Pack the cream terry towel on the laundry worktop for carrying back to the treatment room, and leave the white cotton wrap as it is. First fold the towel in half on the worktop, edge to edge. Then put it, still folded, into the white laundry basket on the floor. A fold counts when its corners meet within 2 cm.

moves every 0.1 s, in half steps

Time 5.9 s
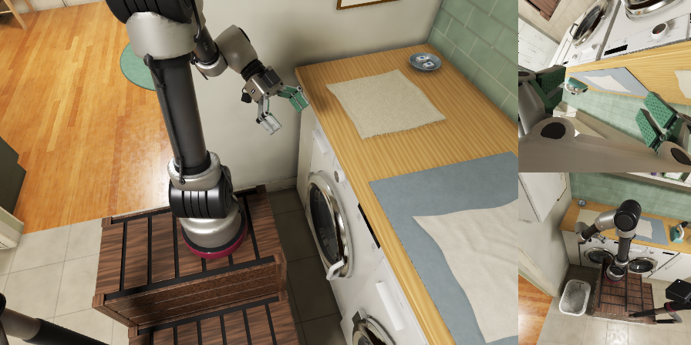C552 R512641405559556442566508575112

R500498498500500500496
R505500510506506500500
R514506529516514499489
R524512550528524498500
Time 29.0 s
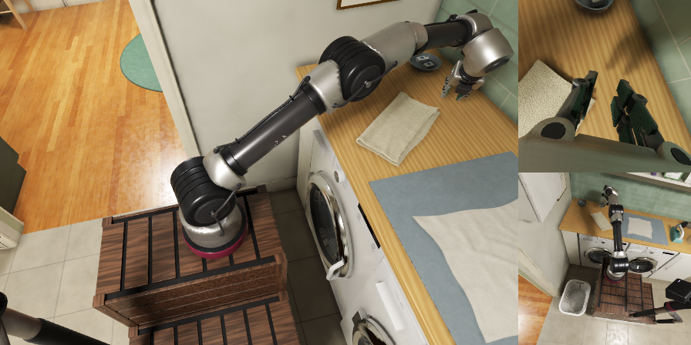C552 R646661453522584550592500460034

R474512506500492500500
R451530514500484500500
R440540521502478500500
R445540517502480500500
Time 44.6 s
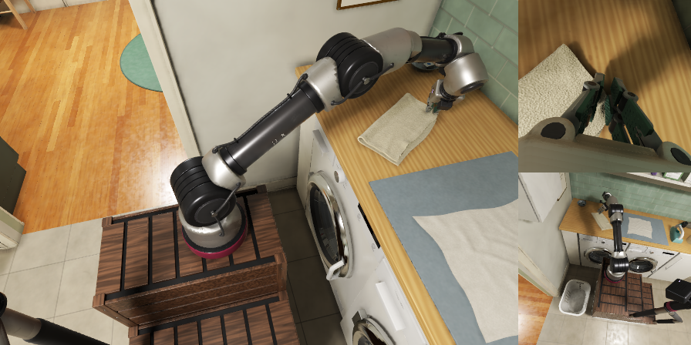C552 R637676455516584552596500471014

R509500493
R506500496
R502498496
R506480496
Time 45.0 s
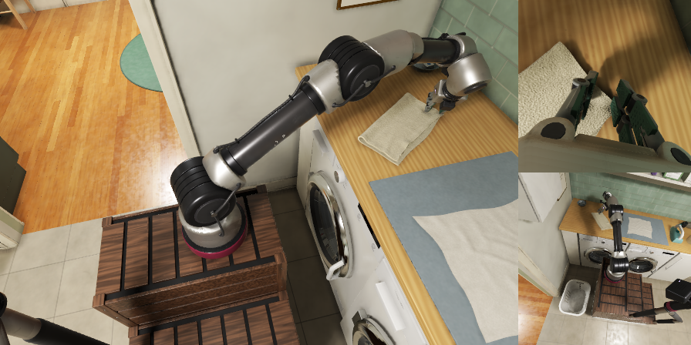C552 R639676454516584552596500471034

R514462495
R519442492
R519434490
R517440493
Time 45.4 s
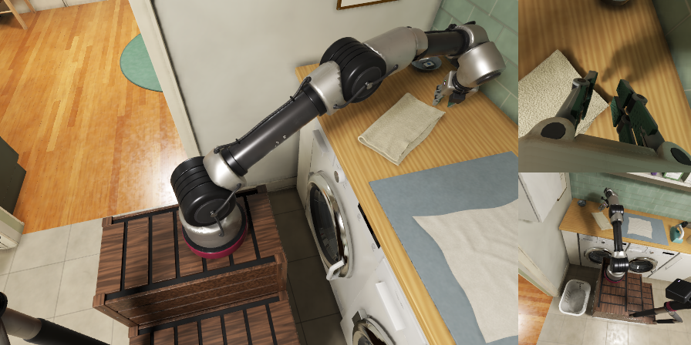C552 R643667453516584552596500471034

R514454495
R508474495
hold
hold
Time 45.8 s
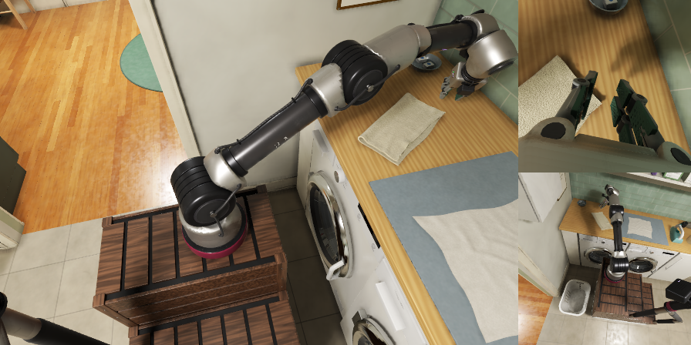C552 R645661453516584552596500471034

R481498486496492498500
R464500473490482497500
R447498460486472495500
R438500453482466495500
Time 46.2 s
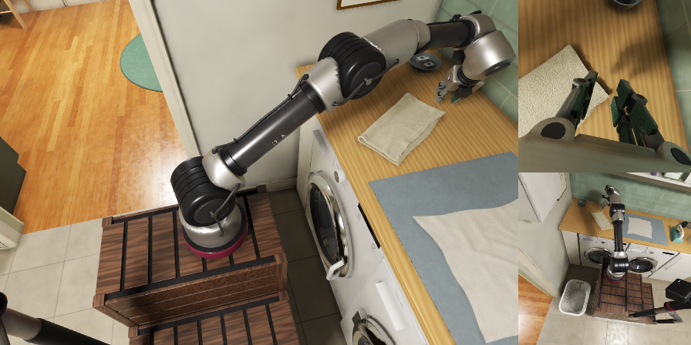C552 R638662448512586549598496482034

R432500447480462496500
R430502448478462496503
R430502448478462496500
R430502448477462494500
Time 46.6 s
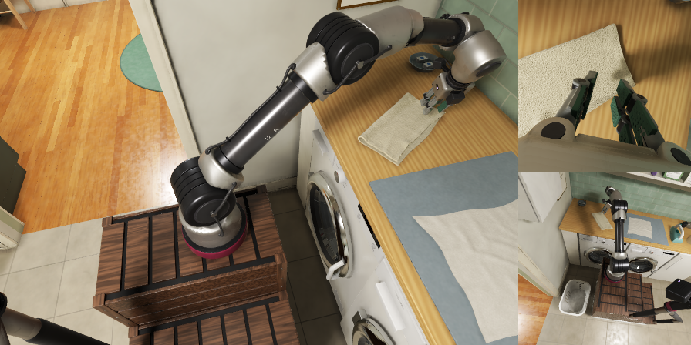C552 R624663438504592538599492510034

R429502446477460494500
R430502448478460496500
R430502448478462496500
R430502448478462496500
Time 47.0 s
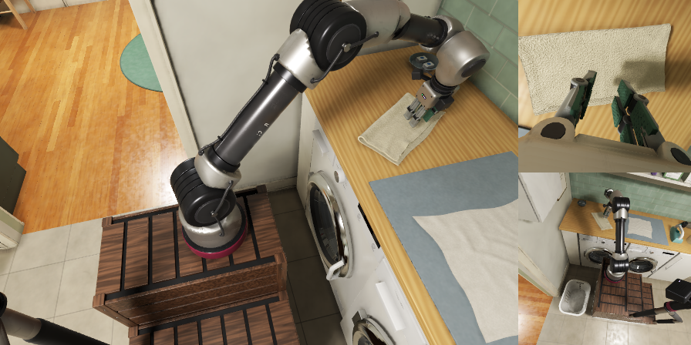C552 R610664428499597524592492538037

R432500447477462494500
R432502447477462494500
R434502449480462496500
R436502451480464496500
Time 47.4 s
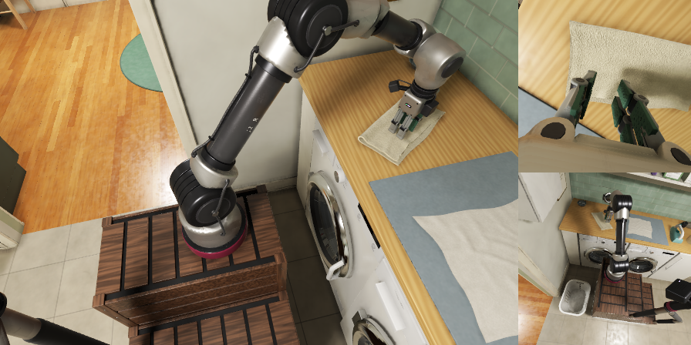C552 R596666417499600509578495562037

R449500462484472495500
R462498473488480497500
R481498484492488499500
hold
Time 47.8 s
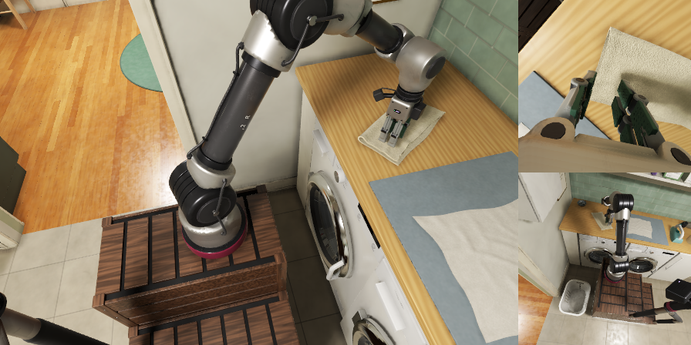C552 R588666412500600500568500574037

hold
hold
R494522502500504500500
R491546507500506500500
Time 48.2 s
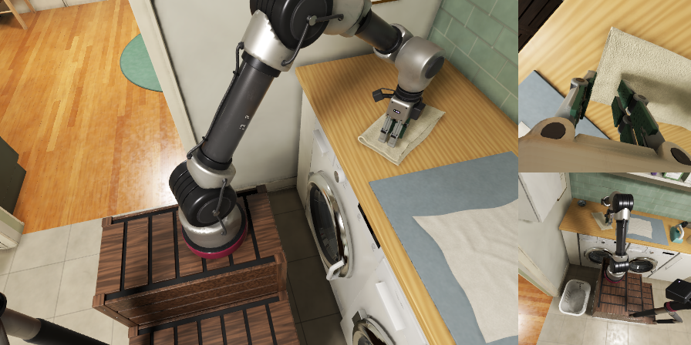C552 R587668412500600500568500573037

R491554509
R492542505502504500500
R494534500
R496528498
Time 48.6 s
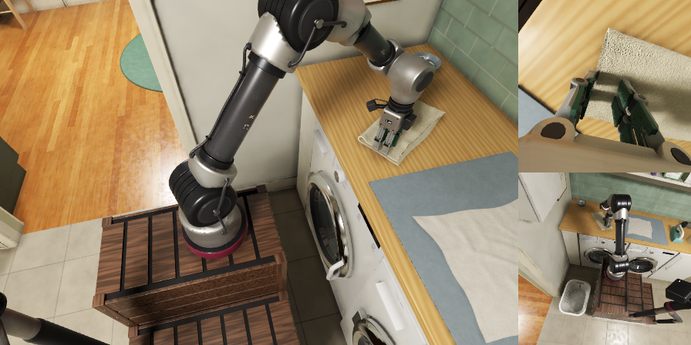C552 R586678414500600500570500571037

R498514498
R498506498
hold
hold
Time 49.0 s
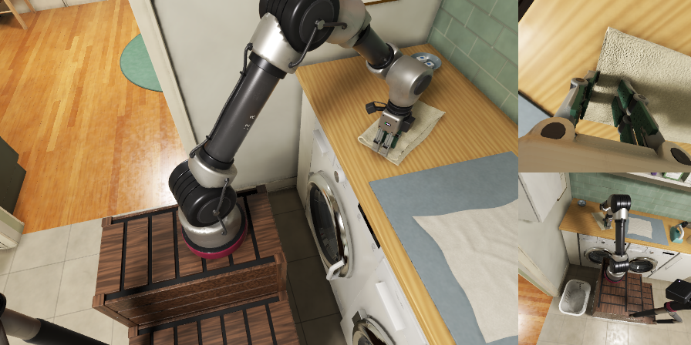C552 R586679414501600501570499571037

R502504502500500502490
R504504506500500502490
R507504507498500500490
R509504507
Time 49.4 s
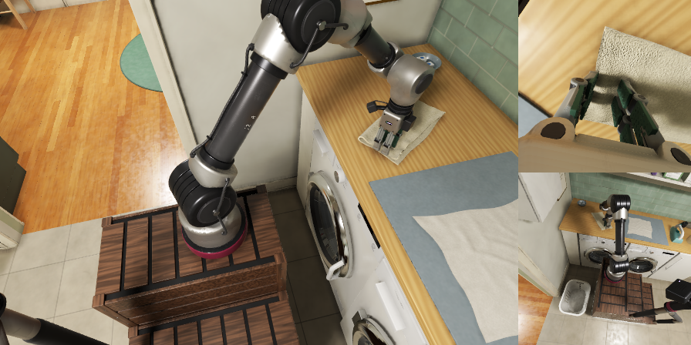C552 R587679415500600500570500571033

R509504507500500500490
R509502507502500502490
R504504506500500500490
R500504500500500500490
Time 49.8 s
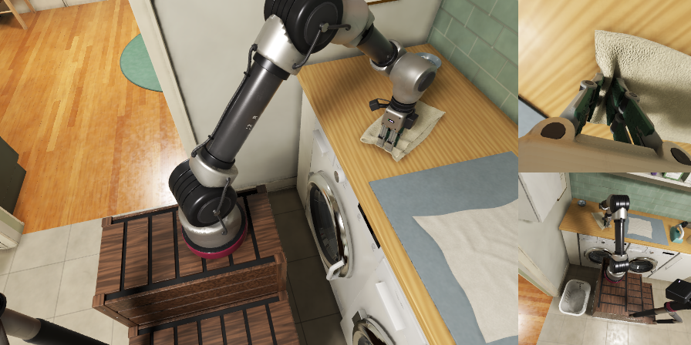C552 R589679417500600500570500571017

R498502498500500500491
R500504498500500502491
R500504498500500500491
R498504498500500500492
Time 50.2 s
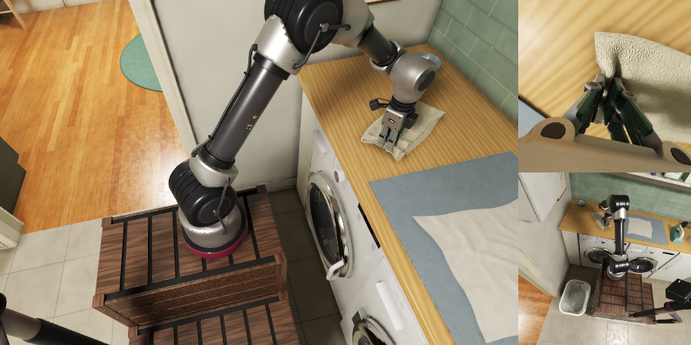C552 R589679417500600500570500571010

R496504498500500500495
R498504498500500502495
R498504496500500502495
hold
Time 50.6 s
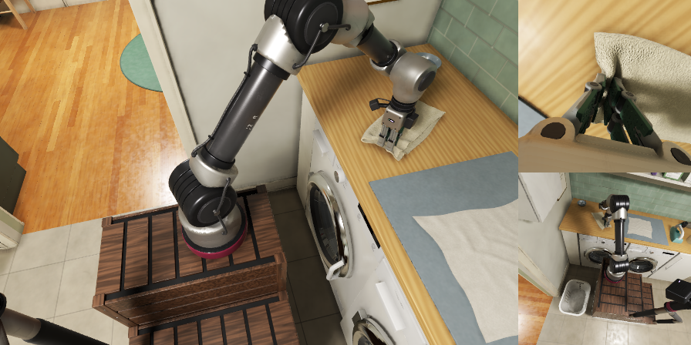C552 R589679417500600500570500571008

hold
R496498498500500500500
R498476500504500498500
R502446502505500494500
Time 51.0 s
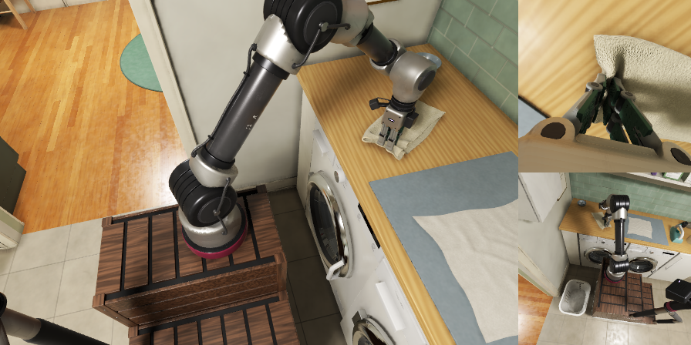C552 R589678417501600501570499571008

R502412502509500491500
R500392504511500489500
R496384504513500487500
R488384505513500489500
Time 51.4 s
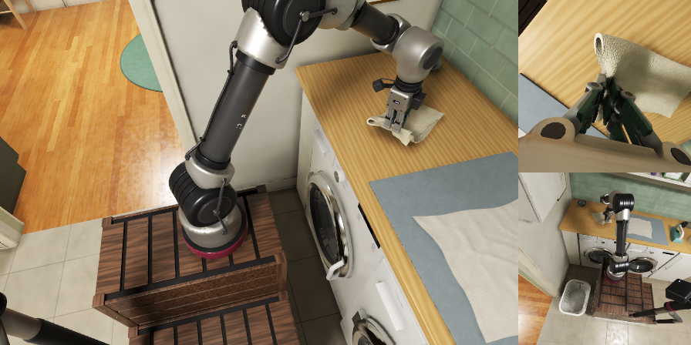C552 R590658418509599508570488571008

R480386502513500489500
R476388500513500489500
R468388501511500489500
R464390499511500489500
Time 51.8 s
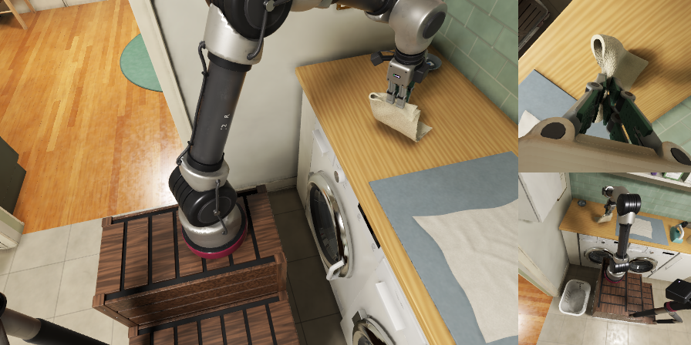C552 R585635419517597517568477569008

R460392499511500489500
R460394497511500491500
R464404499511500491500
R472420498509500493500
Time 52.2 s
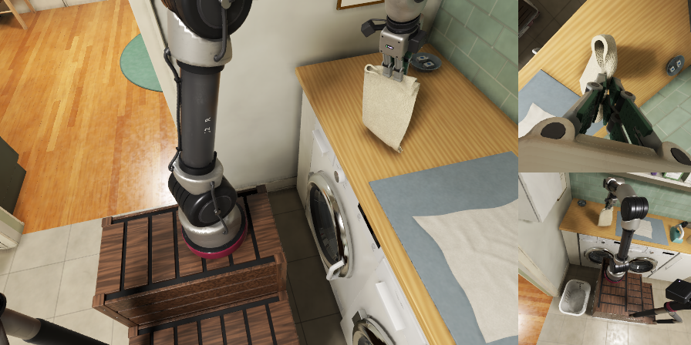C552 R577614419524594524566466567008

R484452497
R494480498
hold
hold
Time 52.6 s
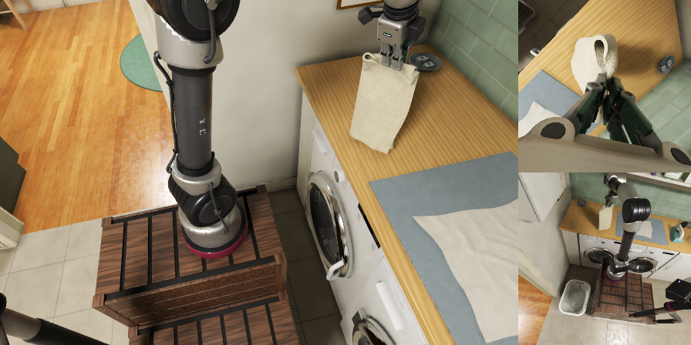C552 R575609419525593525566464566008

hold
hold
hold
hold
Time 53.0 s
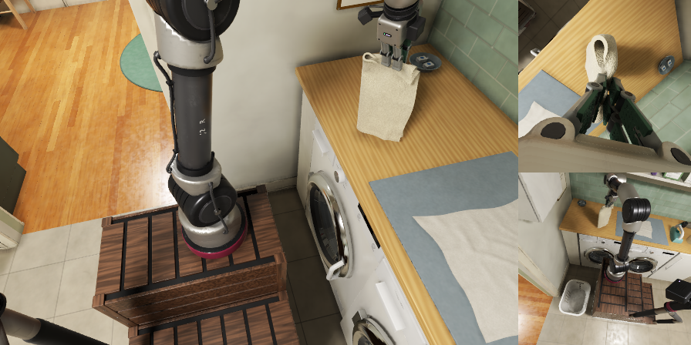C552 R575609419525593526566464566008

hold
hold
hold
R498496496502500498500
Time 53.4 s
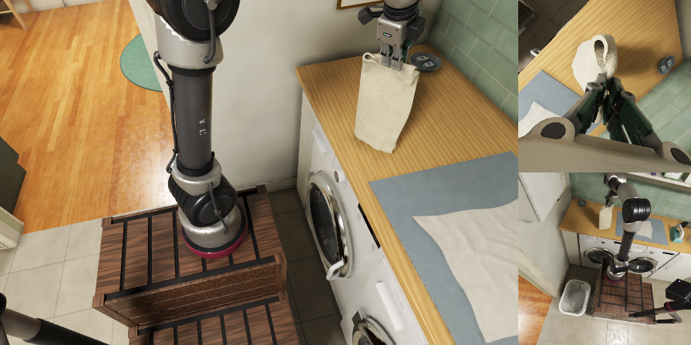C552 R575609419525593526566464566008

hold
hold
hold
hold
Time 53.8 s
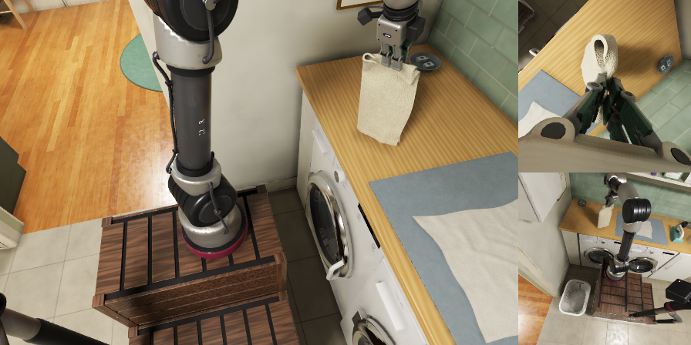C552 R575609419526593526566464566008

hold
hold
hold
hold
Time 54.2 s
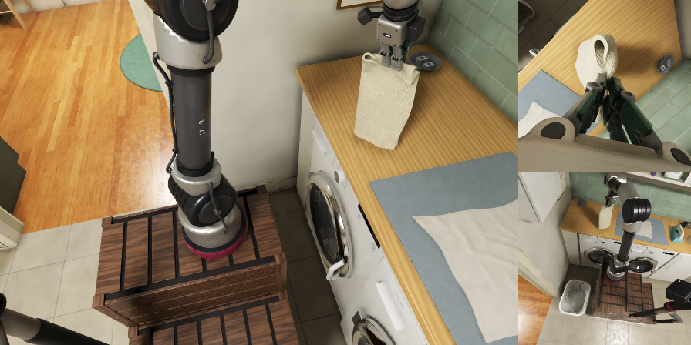C552 R575609419526593526566464566008

hold
hold
hold
hold
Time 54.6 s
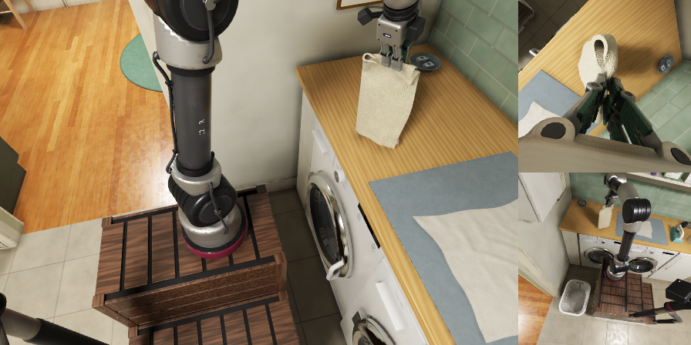C552 R575609419525593526566464566008

hold
hold
hold
hold
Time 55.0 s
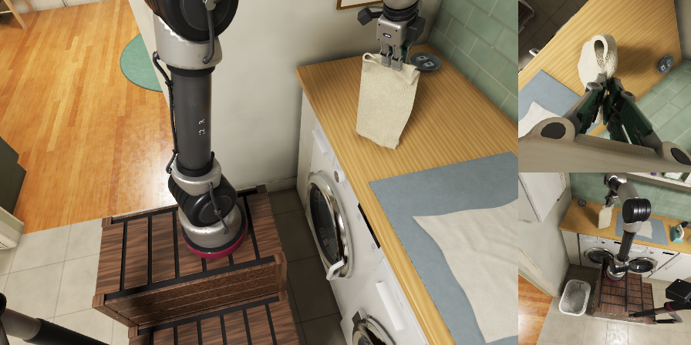C552 R575609419525593526566464566008

hold
hold
hold
hold
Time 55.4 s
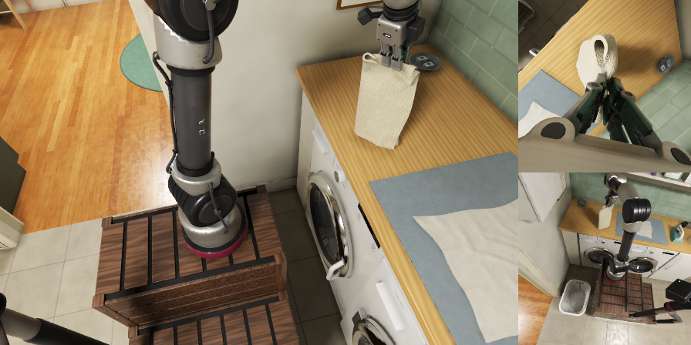C552 R575609419526593526566464566008

hold
hold
hold
hold
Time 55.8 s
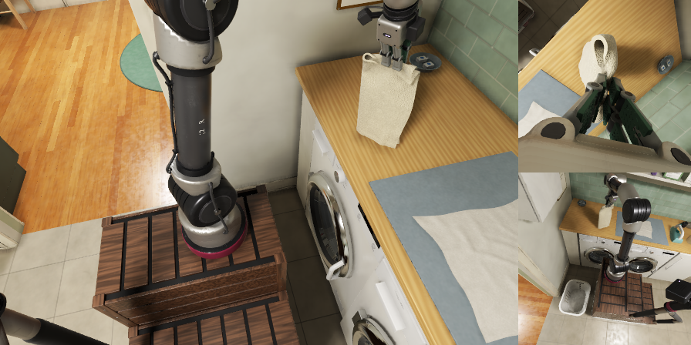C552 R575609419526593526566464566008

hold
hold
hold
hold
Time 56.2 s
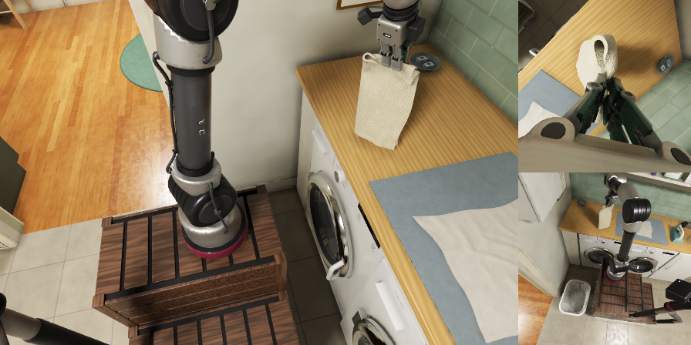C552 R575609419526593526566464566008

hold
hold
hold
hold
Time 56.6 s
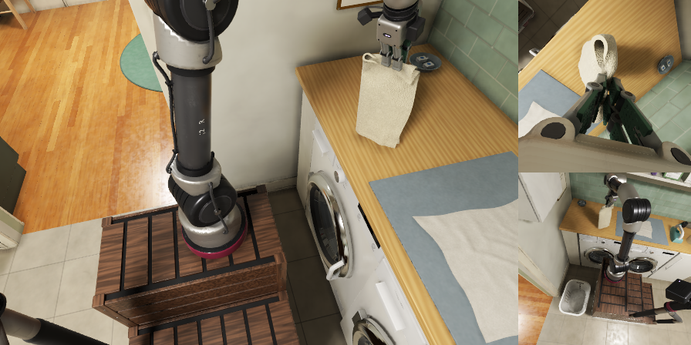C552 R575609419526593526566464566008

hold
hold
hold
hold
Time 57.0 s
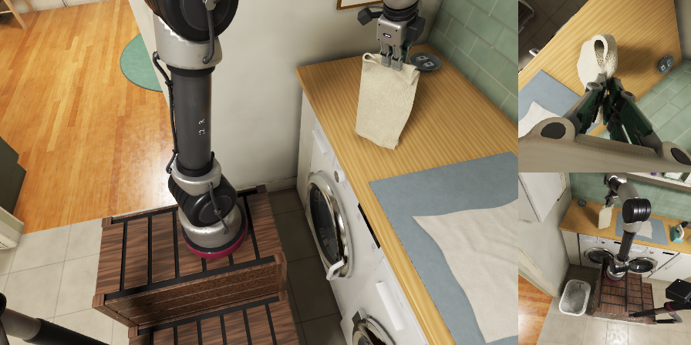C552 R575609419526593526566464566008

hold
hold
R468498501498490500500
R436498505496482502500
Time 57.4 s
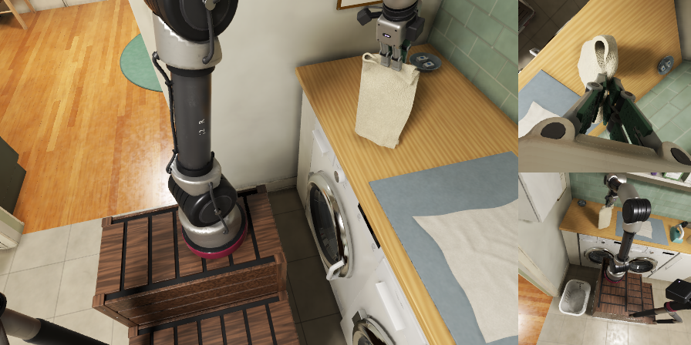C552 R573609420525593526564464568008

R406496510496474502500
R393496511494470502500
R383496512494466502500
R381498512494466504500
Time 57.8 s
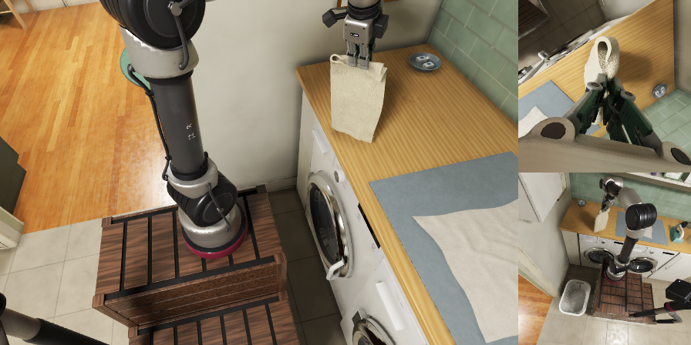C552 R552609423518595526549468581008

R381500512494466504500
R381506512492464505500
R380516508492464505500
R384526507493464507500
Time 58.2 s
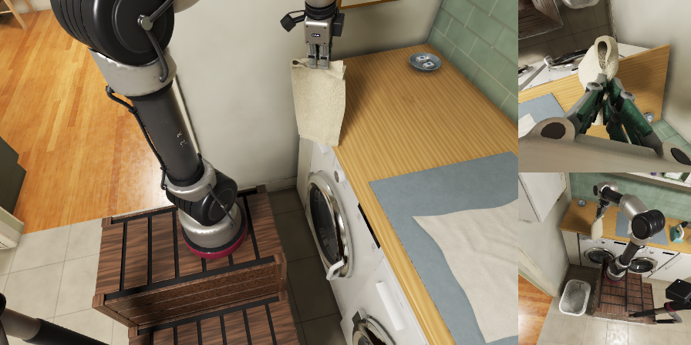C552 R528611426510596525529474592007

R388538507492462505500
R392548507492462503500
R398558504492464501500
R404566502492464499500
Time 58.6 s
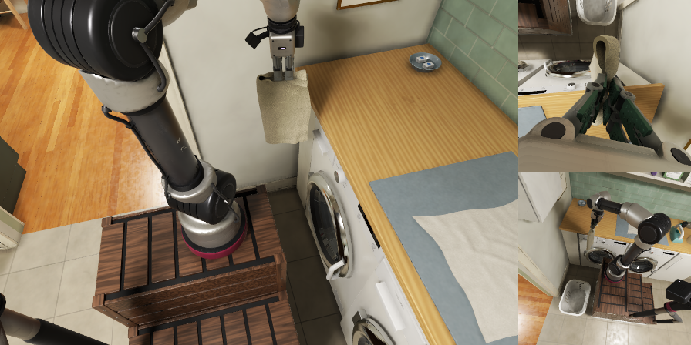C552 R506621428503598520505480598007

R412576499492466499500
R416582499492466499500
R418584499492466501500
R418584499494466500500
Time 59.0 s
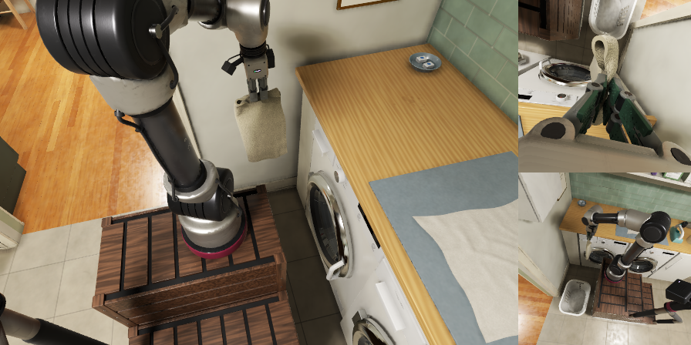C552 R489638428501599514481487597007

R418584499494466498500
R418582499492466499500
R418584499492468499500
R420584501494468500500
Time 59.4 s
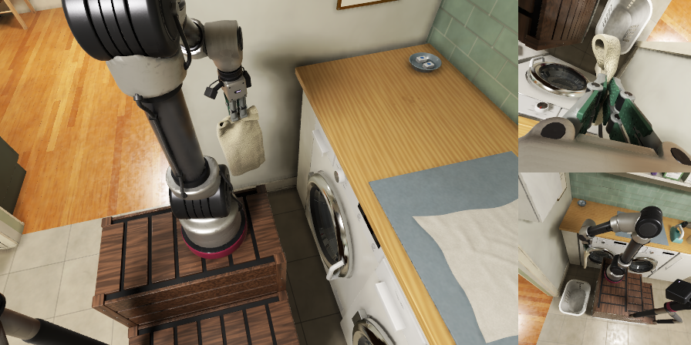C552 R472656429501600508459493591007

R420584501494466500500
R418584499492466501500
R417584497492466499500
R420584499492466499500
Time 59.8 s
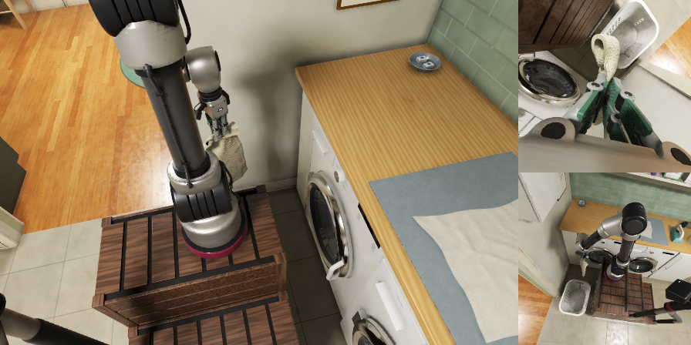C552 R456674430501600502439499579007

R420584499494466498500
R418584499496468496500
R417584497498468496500
R419584497498468496500
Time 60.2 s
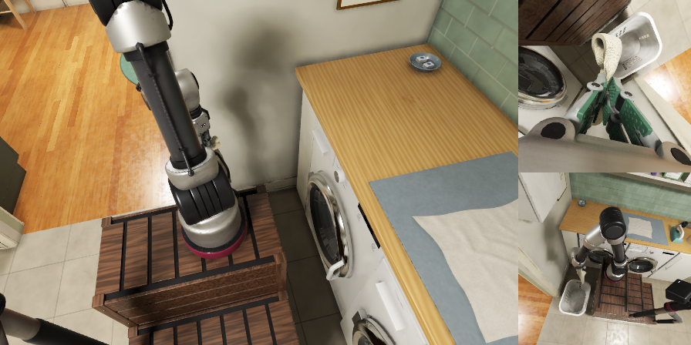C552 R439692430506600498422506563007

R420584499498466494500
R418584499498466494500
R418584499500468494500
R419584497500468496500
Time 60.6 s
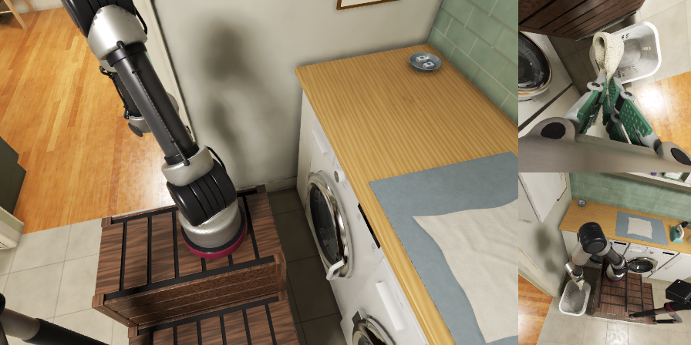C552 R423710430512599498410512543007

R419584497498468496500
R419584497498468494500
R419584497498468494500
R420584499498466496500
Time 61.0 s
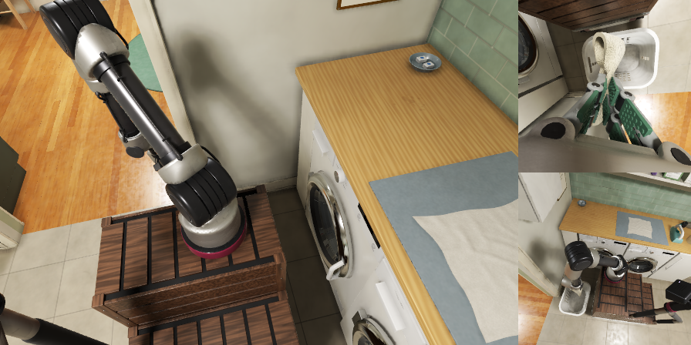C552 R406728430519598500404518521006

R420584501498466496500
R420582501498468494500
R418580501498468494500
R420578501498470494500
